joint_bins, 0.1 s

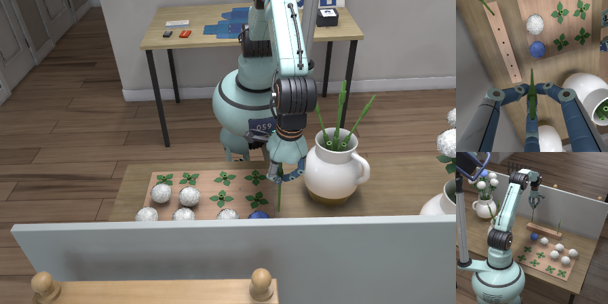R joints 13 35 74 -1 71 -131, 537 -139 284, -13 -2 -99, -47 88 4, 6, tips 0 -13 146, 12 7 146, -6 4 143. Torso joints 285. Base. Camera 1179 -424 930, -76 18 -63, 28 96 -6

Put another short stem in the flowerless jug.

120 125 129 126 135 141 30 128 128 128 127 127 128 128 128 128 128 128 128 128
